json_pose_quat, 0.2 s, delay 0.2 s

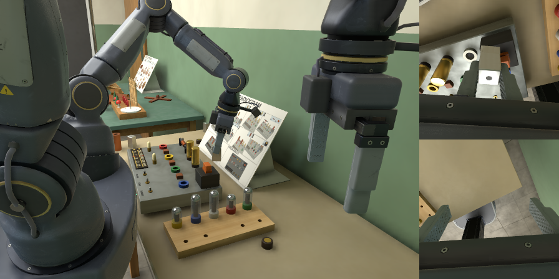R 421 -337 374, 0 1 -100, -21 -98 0, 110. L 433 257 168, -23 8 -97, -30 -96 -1, 27. Base. Camera 205 -620 538, 21 91 -35, 97 -22 1
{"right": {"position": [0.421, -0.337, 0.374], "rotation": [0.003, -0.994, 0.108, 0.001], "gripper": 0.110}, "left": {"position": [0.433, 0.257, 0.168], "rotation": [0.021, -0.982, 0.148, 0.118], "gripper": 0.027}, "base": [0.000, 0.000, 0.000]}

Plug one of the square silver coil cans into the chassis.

{"right": {"position": [0.420, -0.337, 0.374], "rotation": [0.002, -0.994, 0.108, 0.001]}, "left": {"position": [0.334, 0.293, 0.144], "rotation": [-0.003, -0.992, -0.024, 0.125], "gripper": 0.018}}
